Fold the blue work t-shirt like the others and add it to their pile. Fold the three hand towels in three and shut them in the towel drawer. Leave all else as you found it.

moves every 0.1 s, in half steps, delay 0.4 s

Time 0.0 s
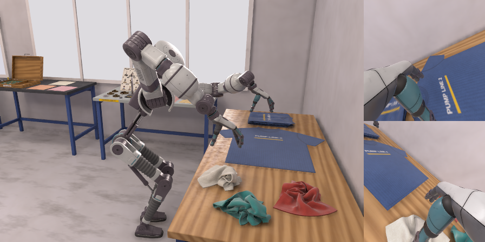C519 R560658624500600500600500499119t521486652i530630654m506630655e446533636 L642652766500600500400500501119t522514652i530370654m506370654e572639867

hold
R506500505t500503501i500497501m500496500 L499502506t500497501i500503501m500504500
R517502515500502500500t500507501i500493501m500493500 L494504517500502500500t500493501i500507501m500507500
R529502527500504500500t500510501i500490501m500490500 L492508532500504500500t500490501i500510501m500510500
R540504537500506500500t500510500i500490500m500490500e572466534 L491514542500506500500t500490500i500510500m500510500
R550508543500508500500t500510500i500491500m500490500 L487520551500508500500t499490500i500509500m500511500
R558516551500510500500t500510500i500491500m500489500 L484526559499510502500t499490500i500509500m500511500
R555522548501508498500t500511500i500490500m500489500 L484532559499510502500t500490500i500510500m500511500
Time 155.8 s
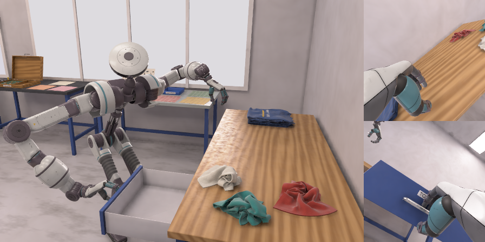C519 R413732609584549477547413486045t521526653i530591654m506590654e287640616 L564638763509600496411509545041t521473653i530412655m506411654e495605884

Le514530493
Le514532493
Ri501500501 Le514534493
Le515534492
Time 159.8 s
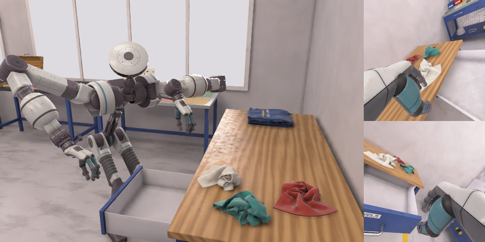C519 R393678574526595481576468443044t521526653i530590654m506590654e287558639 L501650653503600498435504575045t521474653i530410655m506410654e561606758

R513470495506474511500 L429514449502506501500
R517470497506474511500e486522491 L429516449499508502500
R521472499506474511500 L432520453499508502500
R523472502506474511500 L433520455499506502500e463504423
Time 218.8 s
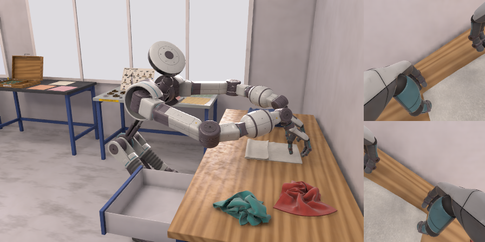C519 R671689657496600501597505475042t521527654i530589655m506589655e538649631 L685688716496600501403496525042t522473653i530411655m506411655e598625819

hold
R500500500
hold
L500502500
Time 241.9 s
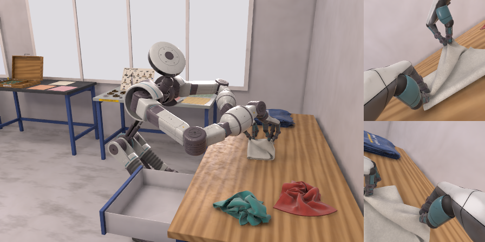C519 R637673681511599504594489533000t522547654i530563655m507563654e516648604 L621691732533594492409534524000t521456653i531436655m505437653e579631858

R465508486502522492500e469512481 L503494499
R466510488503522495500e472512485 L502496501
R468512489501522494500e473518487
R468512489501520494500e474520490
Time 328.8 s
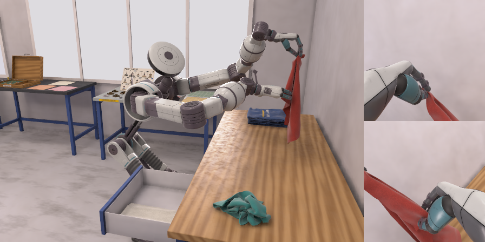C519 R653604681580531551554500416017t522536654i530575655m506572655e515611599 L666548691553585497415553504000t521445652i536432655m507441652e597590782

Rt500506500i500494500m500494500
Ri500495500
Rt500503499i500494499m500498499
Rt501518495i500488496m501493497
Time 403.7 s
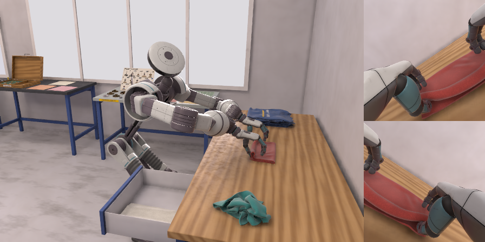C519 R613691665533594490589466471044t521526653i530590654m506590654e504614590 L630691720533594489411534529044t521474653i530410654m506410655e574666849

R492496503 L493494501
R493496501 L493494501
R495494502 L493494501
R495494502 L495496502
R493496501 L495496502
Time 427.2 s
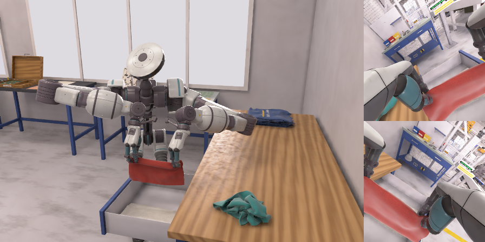C519 R440672602500600500476500403002t514538652i530558653m503562655e336588621 L493672587501600500525500597002t529463654i529438655m507443653e594648673

R497562496e503538488 L499562497
R497560492e502534490 L499558493500502500500
R495558487503500499500e500532496 L497558488503502499500e499516502
R494552475505500498500e491530500 L495554473504500500500e484524486
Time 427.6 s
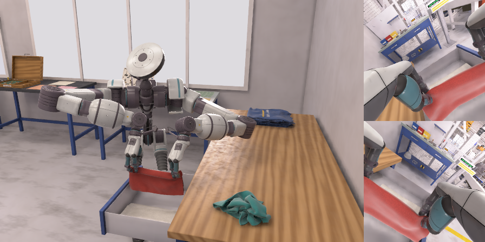C519 R440686601499600500474500403002t514538652i530558653m503562655e338595617 L493686587500600500525499597002t529463654i529438655m508443653e594653676

R489548462505500498500e485526504 L492548461505500498500e474526475
R487548456508500497500e482526505 L489550457506500496500
R487542452508500497500e480522506 L489542453508500497500t497463485
R486538449510500498500e482516505 L487538452510500498500
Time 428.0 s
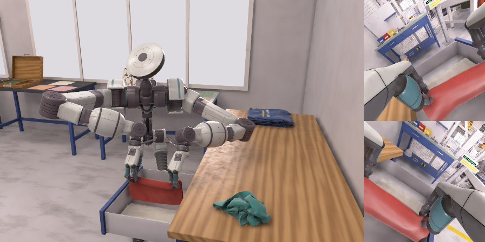C519 R439700598500600502474502404002t514538652i530558653m503562655e339605615 L492700584500600502526498597002t529463654i529438655m508443653e592659676

R484538449511500496500e484514506 L488538450510500498500
R485534447511500494500 L489536448511500496500
R487532448511500496500 L487532448511500496500
R487532452511500496500 L488532455508500497500
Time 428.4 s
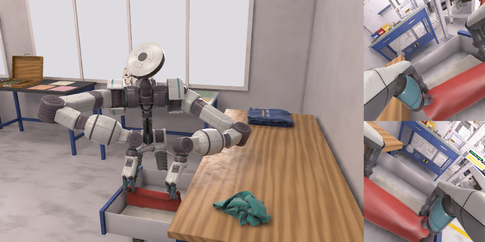C519 R436710588501600509474509404002t514537652i530558653m503561655e337610616 L489710574502600509526490596002t529463654i529439655m508443653e584664668

R490530460511500496500 L491530463508500497500
R491526467508500497500e497512501 L494528471508500497500
R492522474505500498500e497510501 L496522476505500498500
R493516481504500497500e497508501 L495516482503500499500
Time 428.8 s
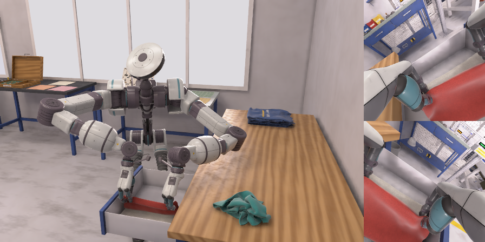C519 R434718578504598518474518405002t514537652i530558653m503561655e335614616 L486718563505598517526482595002t529463654i529439654m508443653e575666658

R495512487504500497500e497506501 L497514488503500499500
Re497502501
hold
hold
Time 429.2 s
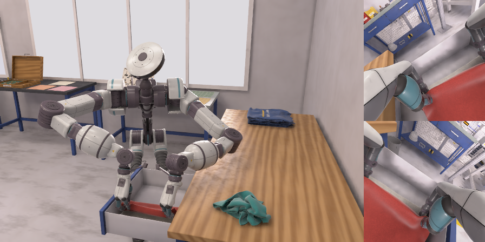C519 R432723573505597523474523406002t514537652i530558653m503561655e335616616 L485723558506597522525477594002t529463654i529439654m508443653e569667654

hold
hold
Rt510535488i499480490 Lt497464487i499523489
Rt509526493i499492496m503496496 Lt496474491i500511495m499498498
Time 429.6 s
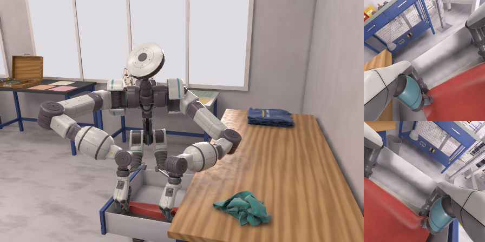C519 R432724572506597524475524406002t514537652i530558653m503561655e335617616 L485724557506597523525476594002t529463654i529439654m508443653e568668653

Rt507506499i500514502m502513499 Lt494493498i500491500m498482502
Rt507492501i501525502m501518500 Lt493508500i500477500m499478502
Rt506489501i501523501m502520500 Lt493511500i499478499m499476501
Rt504487501i501520498m501516500 Lt495513500i500482499m500483500
Rt501495500i500508499m501508500 Lt499505500i500494500m500492500
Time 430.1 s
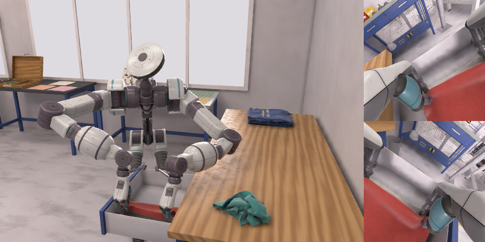C519 R432724572506597523475524406006t515539652i529563655m505567654e335617616 L485724557506597523525476594006t528461653i530434655m507436653e569668653

Rt500499500i500502500m500502500 Lt500501500m500499500
Rt499501500i500498500 Lt501499500i500502500
R501500498t499501500i500498500 L498498499
R499498497 L499498497
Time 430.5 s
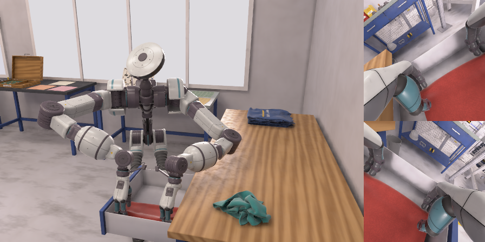C519 R432724572506597524475524406041t522527653i530589654m506588654e335617616 L485724557506597523525476594041t521473653i530411654m506412654e569667653

R499496497 L500496496
R499496497 L499496497
R499496497 L499496497
R499496497 L499496497
R500496496 L499496497
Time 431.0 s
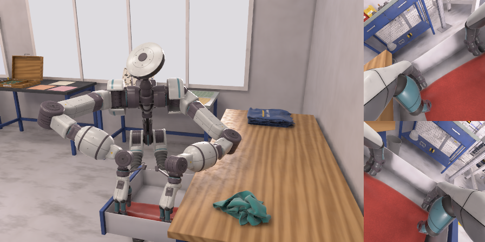C519 R432723572506597524475524406039t521528653i530587654m506588654e335617616 L485723557506597523525476594039t521472653i530413654m506413654e568667653

R500496496 L499498497
R499496497 L500498496
R499496497 L500496496
R499496497 L499496497
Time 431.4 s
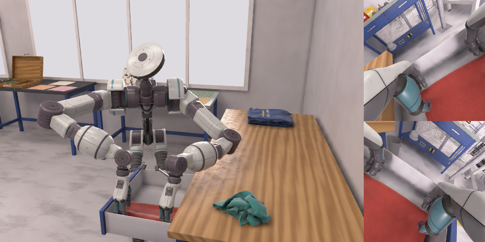C519 R432722571506597524475524406039t521528653i530587655m506588654e335616617 L485722556506597523525476594039t521472653i530413654m506413654e568667652

R499496497 L499496497
hold
hold
hold
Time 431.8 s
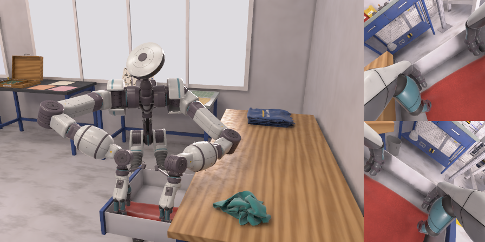C519 R432722570506597524475524406039t521528653i530587655m506588654e334616617 L485722556506597523525476594039t521472653i530413654m506413654e567667652

R500490500 L499490502
R500476500498500499500e496482503 L499476502
R500462500496498500500 L502462501497500501500
R499452502 L502452501e511478496
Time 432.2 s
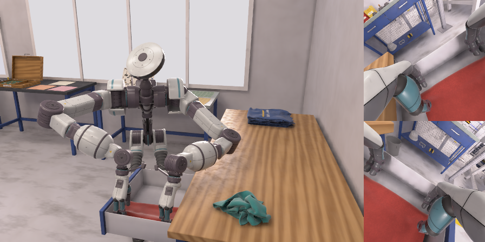C519 R431721570506597524475524406039t521528653i530587655m506588654e334616617 L485721555506597523525476594039t521472653i530413654m506413654e567667651

R501440503497500501500 L501440503497500501500e513470495
R502430501495500502500 L501428503496498500500
R501424503492500503500e491456509 L502424505493496501500
R498424508492500503500e490456513 L504424506490496502500e508486502
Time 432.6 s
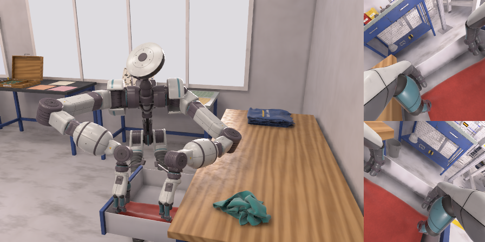C519 R431714570506597522475522406039t521528653i530587655m506588654e333611618 L485714556506597522525478594039t521472653i530413654m506413654e569664651

R498424510492500503500e487460514 L507426510490494502500e517474506
R498428510490500502500e489462515 L507426508492494503500e522464506
R497434512492500503500e490466513 L509434509493496501500
R497442512494500504500e492468512 L509444509493496501500
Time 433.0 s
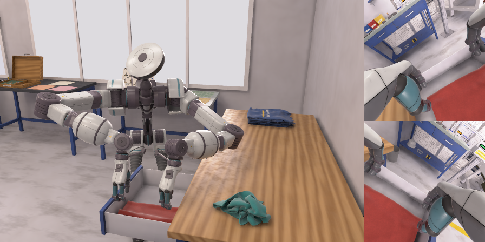C519 R431700570505598517475517405039t521528653i530587655m506588654e331605619 L485700556505598517524482596039t521472653i530413654m506413654e571659651

R498454510495500502500e495472511 L508452506495496502500
R498464510496500503500 L506462505496496503500
R498470508497500501500 L505468504497498501500
R499478506 L503480504498498499500
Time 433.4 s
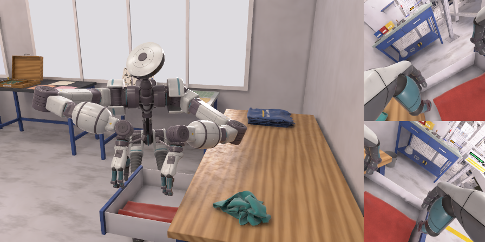C519 R430683573503600509475510404039t521528653i530587655m506588654e328595623 L487683558503600510520490598039t521472653i530413654m506413654e576652653

L502490501
R500498500499500502500
L500500500
hold
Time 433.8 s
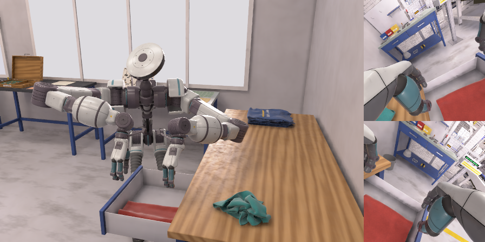C519 R430676575502600507474507404039t521528653i530587655m506588654e327592625 L488676559501600507517493598039t521472653i530413654m506413654e578650653

B500500501
B500500509
B500500523
B500499539
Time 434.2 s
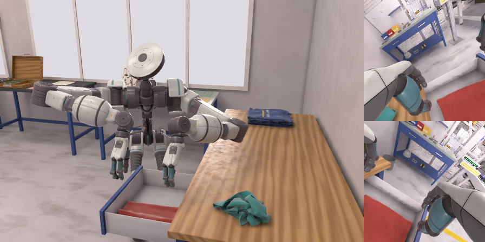C519 R430676575502600506474507404039t521528653i530587655m506588654e327591625 L488676559502600507517493598039t521472653i530413654m506413654e578650653

B500499552
B500499561
R500500500500500500500 L502500501 B500499567
B500499569
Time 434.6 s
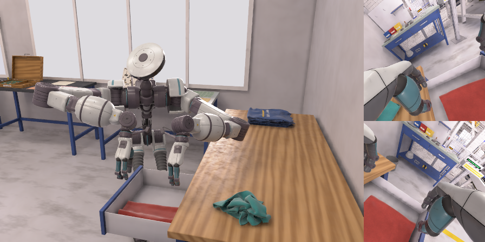C519 R441676574502600507481507402039t521528653i530587655m506588654e335592618 L500676563501600507511493599039t521472653i530413654m506413654e584650662

B501498566
B501498559
B500499549
B500500536
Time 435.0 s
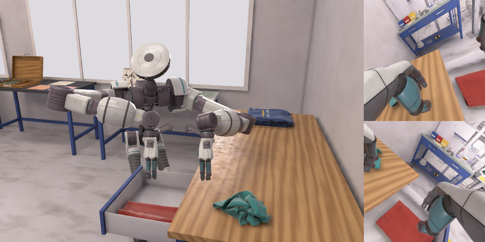C519 R476676578500600507500507400039t521528653i530587655m506588654e363592600 L536676578500600507491493599039t521472653i530413654m506413654e598650692

B500500520
hold
hold
R498500499
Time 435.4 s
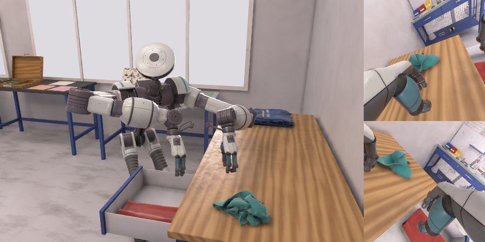C519 R502676585499600507516507401039t521528653i530587655m506588654e387592589 L561676595498600507476493597039t521472653i530413654m506413654e605650717

hold
hold
hold
hold
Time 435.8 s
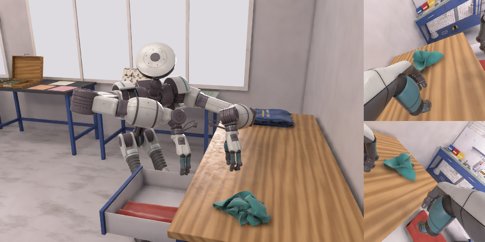C519 R503676586499600507517507402039t521528653i530587655m506588654e389592589 L562676596498600507475493597039t521472653i530413654m506413654e605650719

hold
R508496493500498500500t500501500 L507496494
R517492483498496499500t500505500i500497500m500499500 L516490490498502499500
R527488475498492499500t500501500i500499500 L526486483498504499500
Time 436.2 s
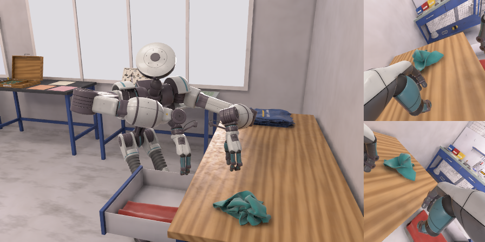C519 R504676586499600507517507402039t521528653i530587655m506588654e389592589 L563676596498600507475493597039t521472653i530413654m506413654e605650718

R536486466498490499500m500499500 L532484480497506501500
R545484457496488498500e522490499 L540480472496508500500
R550484450495486497500 L546478468494508499500
R554484446495484497500 L547478465494508499500
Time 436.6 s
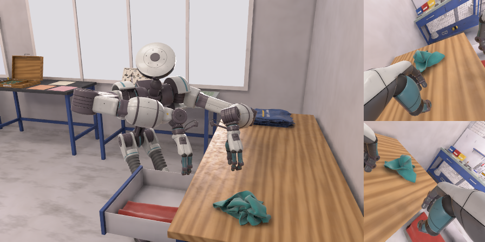C519 R506675583499600506519506402035t521531653i530586655m506587654e390592589 L565674594499600507476493597039t521472653i530413654m506413654e605650718

R552488445495484497500e528502498 L546482464494508499500
R551492442495484497500e529500498 L546486464495508497500
R551494442495484497500e530508497 L545490466496510498500
R551498442496484498500e529514496 L543492465496510498500
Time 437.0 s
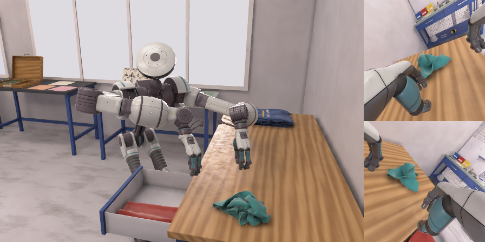C519 R517671572499600503530503405036t521530653i530586655m506586654e396591588 L575669587499600503483497598039t521472653i530413654m506413654e605647716

R550500440499484497500e535514496 L542496462498512499500
R550504440499484497500e535516496 L538498461500512500500
R549504439499484497500e535520496 L538496461498512499500
R543506445499484497500e537518497 L534496465498510499500
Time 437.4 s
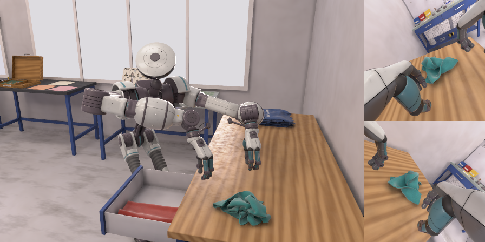C519 R528669559499600500542501409036t521530653i530586655m506586654e404592587 L585666579500600501490499599039t521472653i530413654m506413654e604645712

R536508451498486499500 L529500472498508499500
R532504460496490498500 L523496475498508499500
R524506467499492497500 L518498480498506499500
R518506475499494497500 L514498484498504499500
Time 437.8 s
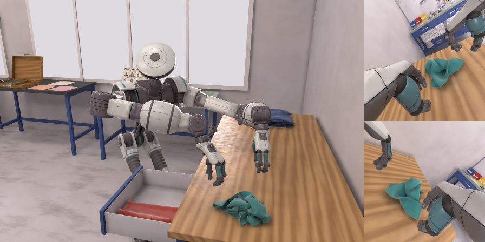C519 R538670548499600501551501414036t521530653i530586655m506586654e411595587 L592666571500600501498499600039t521472653i530413654m506413654e602644707

R511504481498496499500 L510500489500504500500
R506502492
L503500499
hold
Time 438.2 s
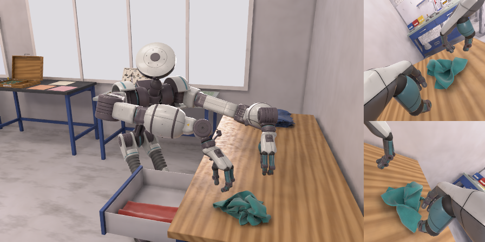C519 R545671539500600500558501419036t521530653i530586655m506586654e418599587 L597666566500600500504500600039t521472653i530413654m506413654e599642701

hold
R502502496503502499500
R502504492506506501500
R501506487507512503500e522494504
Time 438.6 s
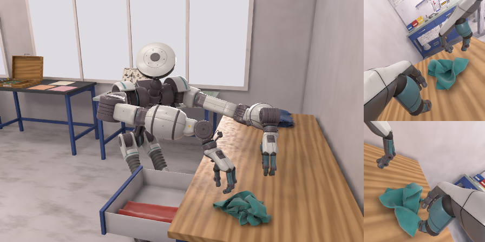C519 R545672537499600500559500419036t521530653i530586655m506586654e419600587 L598666565500600500505500600039t521472653i530413654m506413654e598642700

R502506486509516504500
R502510486513520506500
R502516486514524507500
R502518486514524507500
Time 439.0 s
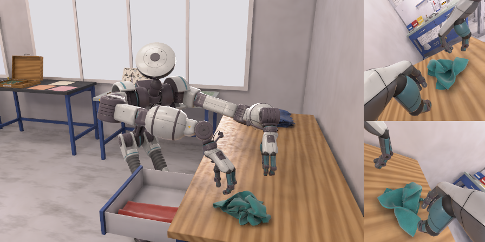C519 R545672537499600503556503417036t521530653i530586655m506586654e420600587 L598666565500600500505500600039t521472653i530413654m506413654e598642700

R501522489514524507500
R502524492514524507500
R503524495514524507500
R500526496513522506500
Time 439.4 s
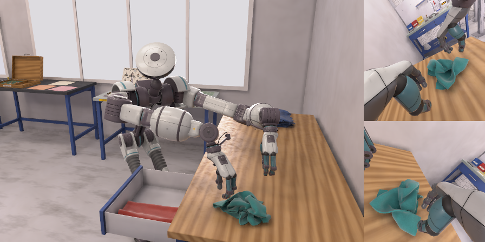C519 R546675534496599513542514410036t521530653i530586655m506586654e427601588 L598666565500600500505500600039t521472653i530413654m506413654e598642700

R500530500511520505500
R499528502509516504500e522512506
R499526506505512503500e516506503
R498524508504510502500
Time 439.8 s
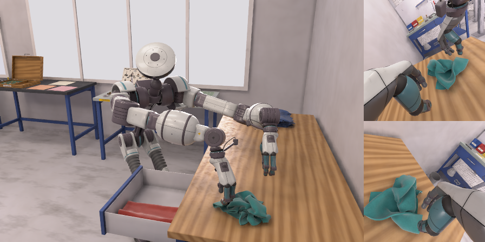C519 R546681533496596527522527406036t521530653i530586655m506586654e437606589 L598666565500600500505500600039t521472653i530413654m506413654e598642700

R498522508504508502500
R497518505502506501500
R499512502
R499506502500502500500
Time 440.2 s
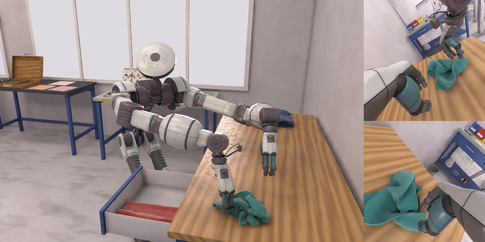C519 R546687534497594533512533406036t521530653i530586655m506586654e440609590 L598666565500600500505500600039t521472653i530413654m506413654e598642700

hold
hold
hold
R501502498504500500500
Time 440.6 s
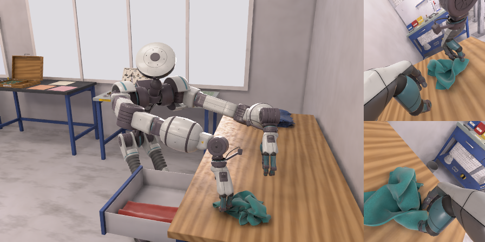C519 R545690535497594534509534406036t521530653i530586655m506586654e441610590 L598666565500600500505500600039t521472653i530413654m506413654e598642700

R501502498508500502500
R501504498513500501500
R501504498514500502500
R501506498513498501500
R501504498511498501500
